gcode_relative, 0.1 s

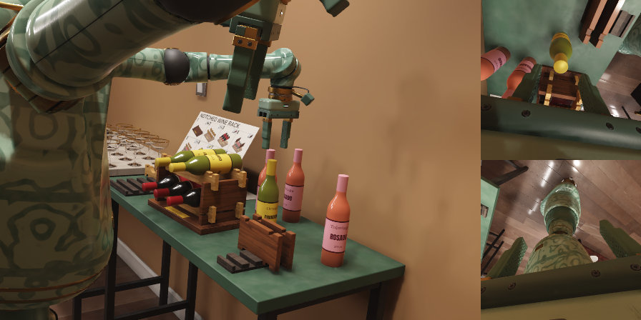R 277 -269 451, -9 12 -99, -48 -88 -7, 110. L 603 342 280, 0 0 -100, -94 -34 0, 56. Base. Camera 69 -852 495, 34 92 -20, 94 -33 9

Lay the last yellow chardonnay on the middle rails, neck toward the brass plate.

T2 G91 G1 X0.1 Y-0.5 Z-2.4
